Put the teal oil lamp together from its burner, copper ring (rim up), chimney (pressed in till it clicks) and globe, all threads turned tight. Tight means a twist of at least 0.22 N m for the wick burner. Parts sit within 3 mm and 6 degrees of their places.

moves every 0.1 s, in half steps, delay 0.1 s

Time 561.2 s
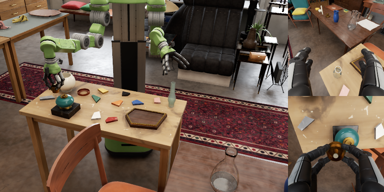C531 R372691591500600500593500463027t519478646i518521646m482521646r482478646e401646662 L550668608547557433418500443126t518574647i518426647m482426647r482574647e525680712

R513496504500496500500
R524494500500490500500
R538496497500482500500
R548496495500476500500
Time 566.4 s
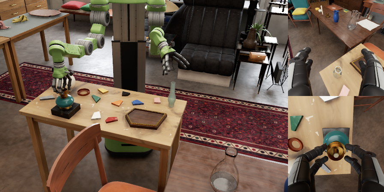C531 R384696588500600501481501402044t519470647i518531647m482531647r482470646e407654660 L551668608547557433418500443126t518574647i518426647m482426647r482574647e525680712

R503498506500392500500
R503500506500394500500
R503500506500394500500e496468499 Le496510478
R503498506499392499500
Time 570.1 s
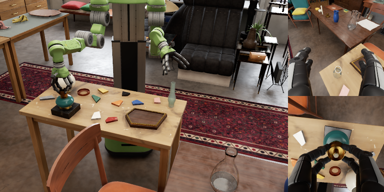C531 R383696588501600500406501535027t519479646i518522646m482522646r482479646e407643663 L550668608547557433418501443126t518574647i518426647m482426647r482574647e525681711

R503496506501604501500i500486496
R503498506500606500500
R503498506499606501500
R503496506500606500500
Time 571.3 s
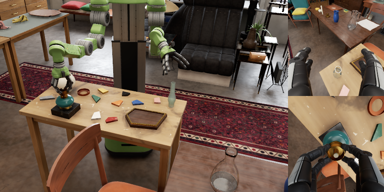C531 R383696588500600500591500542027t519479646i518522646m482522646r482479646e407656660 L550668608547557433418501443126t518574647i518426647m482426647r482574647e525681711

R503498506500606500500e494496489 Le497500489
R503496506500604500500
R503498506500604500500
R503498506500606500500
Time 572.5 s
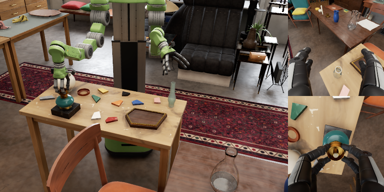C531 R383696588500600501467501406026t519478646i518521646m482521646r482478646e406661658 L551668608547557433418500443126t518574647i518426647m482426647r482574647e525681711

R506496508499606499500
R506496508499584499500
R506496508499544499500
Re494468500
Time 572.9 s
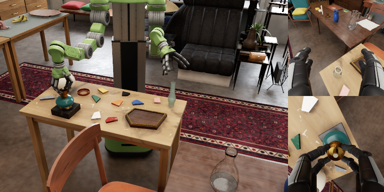C531 R383696588500600500421500438026t519478646i518521646m482521646r482478646e406661658 L551668608547557433418500443126t518574647i518426647m482426647r482574647e525681711

Re494466500
Re496466499
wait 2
R506494508t499505499i500493498m500494498r500508498
Rt500501500i500499500m500499500r500501500
Rt500499500i500501500m500501500r500499500
Rt500499500i500502500m500501500r500499500e493492493 Le498500487
Rt500498500i500502500m500502500r500498500
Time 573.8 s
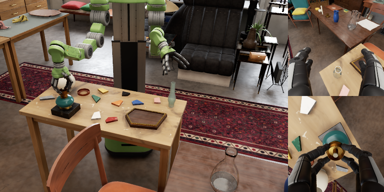C531 R383696588500600500420500439030t520476646i518522646m482523646r482476646e406660659 L550668608547557433418500443126t518574647i518426647m482426647r482574647e525681711

R503498508500490500500t500497500i500502500m500502500r500498500
R505500507500454500500t500494500i500507500m500507500r500494500
R503498506500412500500t499496500i500508500m500508500
R503498506500392500500t499497500i500505500m500505500
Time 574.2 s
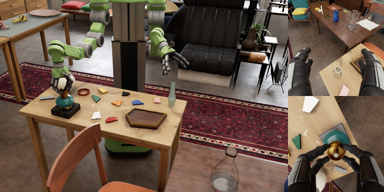C531 R384696588501600500436501423039t519472646i518527647m482527647r482473646e406659659 L550668608547557433418500443126t518574647i518426647m482426647r482574647e525681711

R502498507499388501500
R502498507499390501500
R502498507500390500500
R503498506500390500500
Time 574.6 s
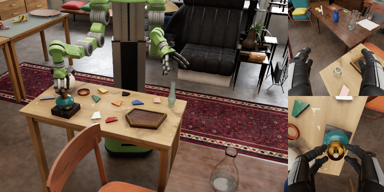C531 R383696588500600500513500401045t518470646i518531647m482531647r482470646e407656660 L550668608547557433418500443126t518574647i518426647m482426647r482574647e525681711

R503498506500390500500
R503498506500388500500
R503498506499390501500
R503500506499390501500
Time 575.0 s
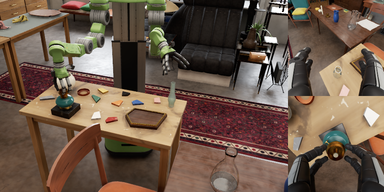C531 R383696588500600500582500442045t518470646i518531647m482531647r482470646e407652661 L551668608547557433418500443126t518574647i518426647m482426647r482574647e525681711

R503498506500390500500
R503498506500388500500
R503498506499390501500
R503500506499390501500
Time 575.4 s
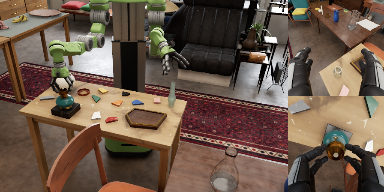C531 R383696588500600500599500510045t518470646i518531647m482531647r482470646e407649662 L550668608547557433418500443126t518574647i518426647m482426647r482574647e525681711

R503500506500388500500e492494488
R503498506500390500500
R502498504500390500500e494496489
R502496504500388500500e491504486 Le497492492
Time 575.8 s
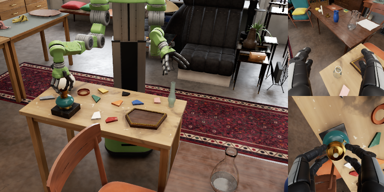C531 R384696588500600500552500585045t518470646i518531647m482531647r482470646e407647663 L550668608547557433418501443126t518574647i518426647m482426647r482574647e525682711

R502500507500388500500
R503498506497390500500e495496490
R503500506499390499500e494502489
R503500506500390500500e494500486
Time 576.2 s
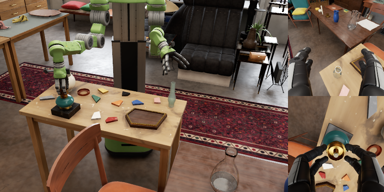C531 R384696588501600499472501596045t518470646i518531647m482531647r482470646e407647662 L550668608547557433418500443126t518574647i518426647m482426647r482574647e525681711

R502498504500390500500e495498488
R503498506499390501500e495500488
R503500506499396501500
R503498506500434500500
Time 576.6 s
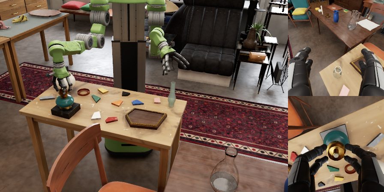C531 R383696588500600500411500546045t518470646i518531647m482531647r482470646e407646663 L550668608547557433418500443126t518574647i518426647m482426647r482574647e525681711

R503498506500476500500
hold
R503500506500500500500
hold
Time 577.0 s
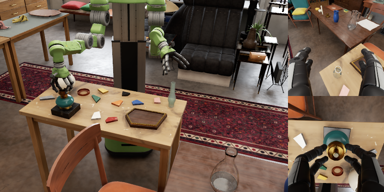C531 R383696588501600500404501528045t518470646i518531647m482531647r482470646e407646663 L550668608547557433418500443126t518574647i518426647m482426647r482574647e525681711

Rt500502500i500497500m500497500r500502500
Rt500504500i500495500m500495500r500504500
Rt500504500i500495500m500495500r500504500
Rt500504500i500495500m500495500r500504500
Rt500504500i500495500m500495500r500504500
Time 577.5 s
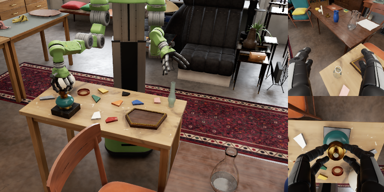C531 R383696588501600500404501528035t518474646i518526647m482526647r482474646e407646663 L550668608547557433418500443126t518574647i518426647m482426647r482574647e525681711

Rt500504500i500495500m500495500r500504500
Rt500501500i500498500m500499500r500501500
Rt500503499i500493498m500494498r500505499
Rt500507498i500488496m500489496r500511497
Rt500510497i500485495m500486495r500514496
R503498506500506500500
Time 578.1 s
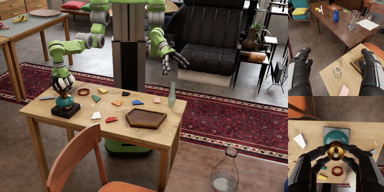C531 R383696588501600500404501528029t519478646i518522646m482522646r482478646e407646663 L550668608547557433418500443126t518574647i518426647m482426647r482574647e525681711

R503498506500542500500t500506498i500490497m500491497r500509497
R502498504500582500500
R502498504500602500500
R503498506500604500500i500489496m500490497r500510497
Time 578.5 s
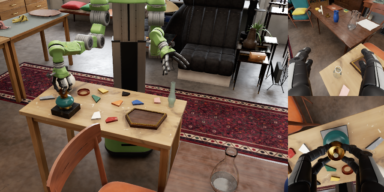C531 R383696588501600500429501570028t519478646i518522646m482522646r482478646e407649662 L551668608547557433418500443126t518574647i518426647m482426647r482574647e525681711

R503498506500604500500t500507498i500487496m500488497r500512497
R503498506501604501500t500509497i500485495m500487496r500513496
R503498506501604501500m500486495r500514495
R503498506500606500500
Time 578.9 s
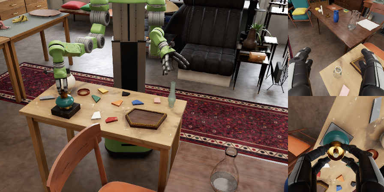C531 R383696588501600500498500600027t519478646i518522646m482521646r482478646e407653661 L551668608547557433418500443126t518574647i518426647m482426647r482574647e525681711

R503498506500606500500
R503498506501604501500
R503498506501604501500e495504485
R503498506500604500500e494498489
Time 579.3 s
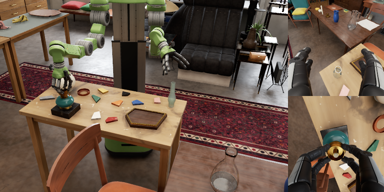C531 R383696588500600500569500572027t519478646i518522646m482521646r482478646e407656660 L550668608547557433418500443126t518574647i518426647m482426647r482574647e525681711

R503498506500604500500
R502498507500604500500e492496488 Le498500487
R503498506500606500500
R503498506500606500500
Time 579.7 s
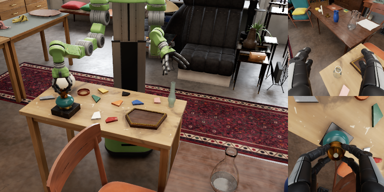C531 R383696588500600500600500503027t519478646i518522646m482521646r482478646e407657660 L551668608547557433418500443126t518574647i518426647m482426647r482574647e525681711

R502496507500604500500
R502498507500604500500
R503498506500604500500
R505496507500604500500
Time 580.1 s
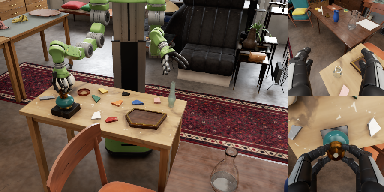C531 R383696588500600500574500433027t519478646i518522646m482521646r482478646e406660659 L551668608547557433418500443126t518574647i518426647m482426647r482574647e525681711

R503496508500604500500
R503498508500604500500
R503496508500604500500
R505496507500606497500t499509497m501488496
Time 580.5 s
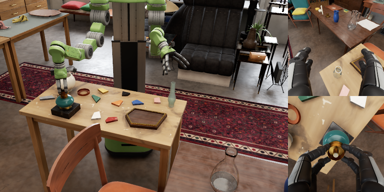C531 R383696588499600501507501400028t519478646i518522646m482520645r482479645e406661658 L551668608547557433418500443126t518574647i518426647m482426647r482574647e525681711

R505496507500606497500
R506496508499606499500
R506496508499606499500
R506496508499600499500
